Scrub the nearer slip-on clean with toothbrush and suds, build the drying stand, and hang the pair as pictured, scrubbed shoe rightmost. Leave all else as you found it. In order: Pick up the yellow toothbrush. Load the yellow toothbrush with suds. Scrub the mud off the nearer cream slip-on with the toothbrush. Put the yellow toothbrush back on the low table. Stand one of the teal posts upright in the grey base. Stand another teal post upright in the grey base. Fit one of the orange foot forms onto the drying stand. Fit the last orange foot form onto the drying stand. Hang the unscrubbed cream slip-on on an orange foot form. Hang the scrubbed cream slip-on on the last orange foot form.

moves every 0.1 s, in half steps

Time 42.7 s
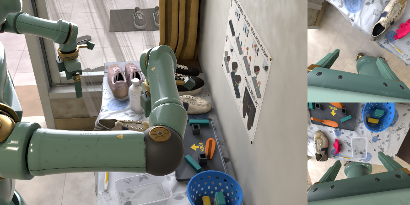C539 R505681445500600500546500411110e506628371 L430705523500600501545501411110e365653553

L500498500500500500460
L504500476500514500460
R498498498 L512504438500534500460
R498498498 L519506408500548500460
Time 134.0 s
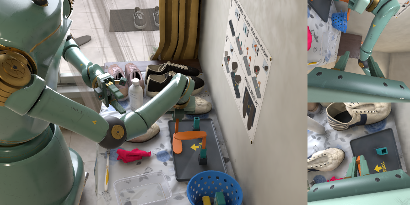C539 R524733514499594535600500502010e473684442 L477702495555496417493400500055e404700600

R498428496502504500500
R490422490506514500500
R484438482512526500500
R476460474520536500500e468534442
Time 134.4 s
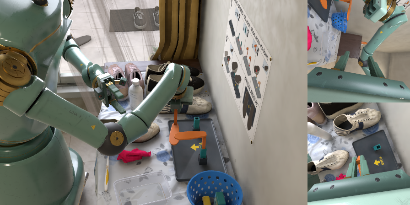C539 R522718511506591541599500487010e473683435 L477702495555496417493400500055e404700600

R470476468528546502500
R468484462530550504500
R468486462532550504500
R468488462534548506500
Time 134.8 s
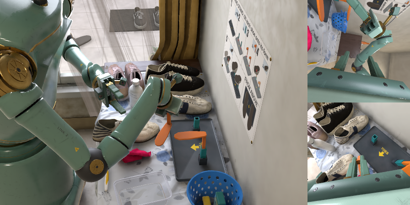C539 R516715504519582554590507457010e461694421 L477702495555496417493400500055e404700600

R468486462536546508500
R468486462538544510500
R468486462540542510500e402540465
R468486462542540512500e398536473
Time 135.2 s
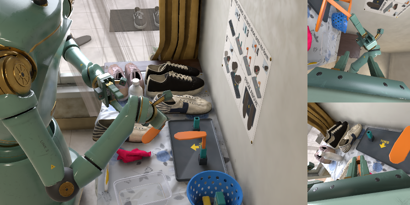C539 R509712494536564568567533434010e442702411 L477702495555496417493400500055e404700600

R468484462544538512500
R468484462546536514500 L498500502
R468484462546534516500 L496500506
R466484462548530516500 L486500520
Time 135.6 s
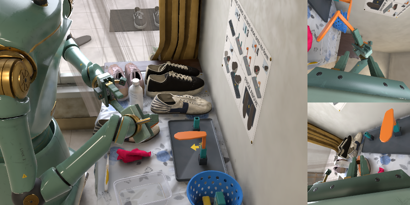C539 R503709485549545575544562435010e420707406 L476702496555496417493400501055e404699600

R466482462550528516500e398500493 L474500538
R468482460552526516500e404494493 L460504560
R468482460552522518500e412486491 L450504574
R468484460554518518500 L456504566
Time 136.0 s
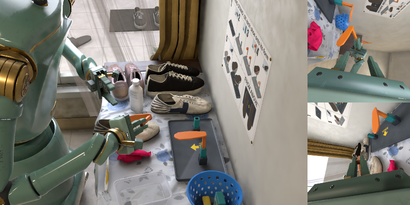C539 R496705475558522578524588458010e400705404 L467703509555496416493400500055e392690606

R468482460554516518500 L470500544
R470484460554514516500e432480500 L500500500
R472484462550512514500e438488518 L528498458
R480488470538508512500e454494524 L544496432
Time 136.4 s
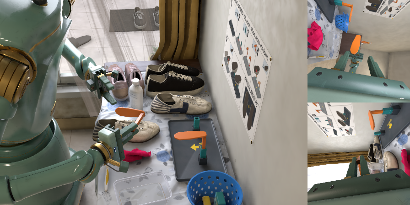C539 R489702466565501576509599491010e385701403 L469703506555495417493400501055e390689606

R486492482526504508500e470498522 L548494426
R492494492514502502500e486502514 L538494440500500502500
Re496502506 L526496460
L512498480
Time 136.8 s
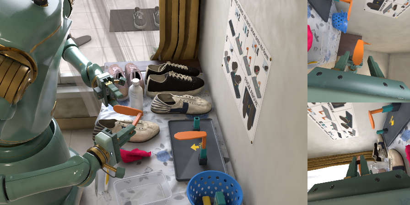C539 R488702464566496575507600499010e381701406 L477702495555496417493400501055e403699600

hold
hold
L500500500
hold
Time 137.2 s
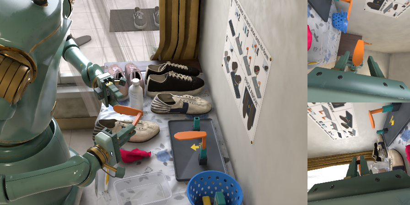C539 R488702465566496575507600499010e381701406 L476702495555496417493400501055e404700600

hold
L508498484
L516498468500498498500
L522498462
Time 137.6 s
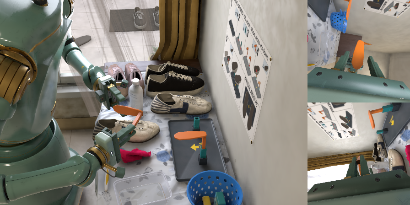C539 R488702465566496575507600499010e381701406 L479702491556495417493400501055e407702597

L520498464
L514498472
L510498482500498500500
L504498492
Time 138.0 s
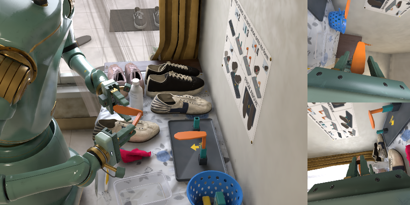C539 R488702465566496575507600499010e381701406 L482702485557495418493400501055e411706591

hold
hold
hold
hold
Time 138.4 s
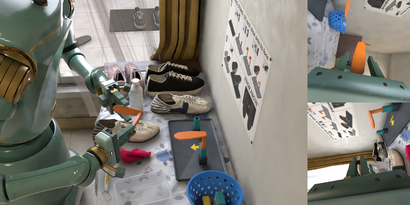C539 R488702465566496575507600499010e381701406 L482702485557495418493400501055e411706591

L500500500500500500460
L500500500500500500460
L500498500500500500460
hold
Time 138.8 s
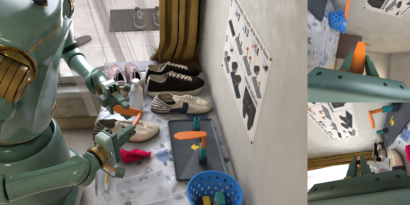C539 R488702465566496575507600499010e381701406 L482702485557495418493400501035e412706591

hold
hold
R500498500502500500518
hold
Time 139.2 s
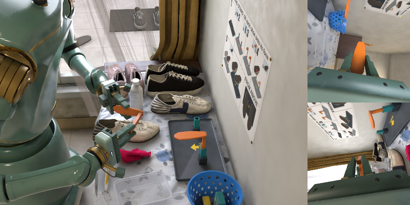C539 R488701465566495575507600500028e381701406 L482702485557496418493400500035e412706591

R500500500500500500500
hold
hold
hold
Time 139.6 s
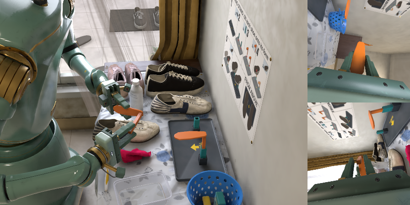C539 R488702465566496575507600500028e381701406 L482702485557496418493400500035e412706591

R488498490
R470500468
R462500458 L502498502502500500500
R468500466 L508500504506496498500
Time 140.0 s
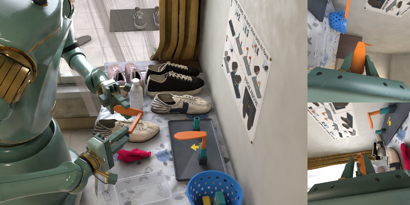C539 R482702458566496575507600499028e375697405 L483702486557496418493400499035e412706591

R480500480 L520500510514490494500
L536500518526482490500e532498508
L552502526538476488500e552496512
L562502530546474488500e560498504
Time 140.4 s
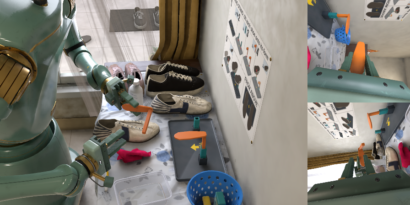C539 R481702456566496575507600499028e373695405 L492703490568509428487404476035e419705593

L564502532552474488500e562500494
L562500534554474490500e560502486
L562500536554476492500
L562500536556478494500
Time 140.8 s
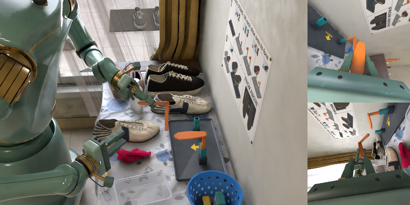C539 R481702456566496575507600499028e373695405 L505703497581529449489422438035e431705590

L564500536558480496500
L562500536558482500500e556504454
L560500536558484502500
L560500538558486506500
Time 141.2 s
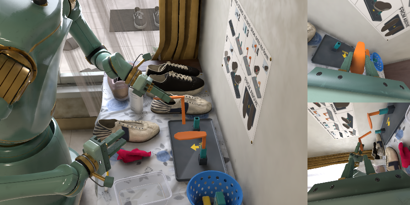C539 R481702456566496575507600499028e373695405 L517703504586544472497451413035e443706581

L560500538556488508500
L558500536556488510500e552494444
L548506532550490510500e544490452
L536514526538492510500e530492468
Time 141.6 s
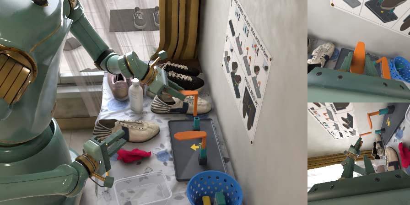C539 R481702456566496575507600499028e373695405 L530704513583556502507493401035e453705570

L522520516524494506500
L510522508
L502516502502500500500
hold
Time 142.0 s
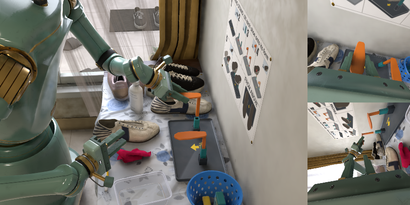C539 R481702456566496575507600499028e373695405 L532708514581558508509500400035e455704568

hold
hold
hold
L498504500502498500500
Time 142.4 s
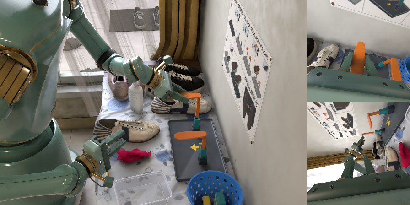C539 R481702456566496575507600499028e373695405 L532709514581558508509500400035e455704568

L498508498
L498510498502498498500
L498512498
L498512498
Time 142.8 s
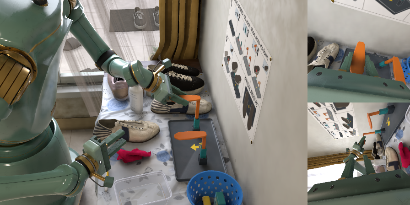C539 R481702456566496575507600499028e373695405 L532711514581557509510501401035e454705568

L498512500500498500500
L498510500
L498506500
L500502500
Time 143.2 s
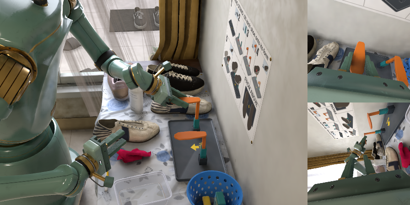C539 R481702456566496575507600499028e373695405 L532713514581557510511501401035e454705568

hold
hold
hold
L498508500
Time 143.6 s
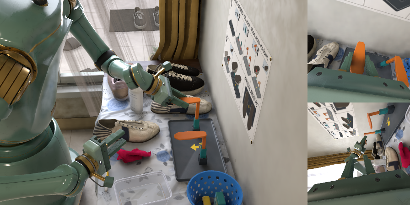C539 R481702456566496575507600499028e373695405 L532714514581557510511501401035e454705568

L498520500
L498526500
L498524500e502496510
L500518500e504496510
